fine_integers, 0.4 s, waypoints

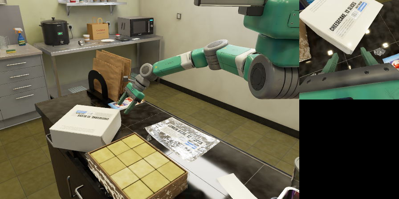R 477 -453 116, 58 21 -78, 54 -82 18, 70. Base. Camera 323 549 641, 2 -90 -43, -100 -3 1
47672,-45306,11636,-27994,-9271,-10274,6995,0,0,0

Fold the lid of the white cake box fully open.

49763,-45497,6707,-27990,-9259,-10283,6995,-12,-10,-1
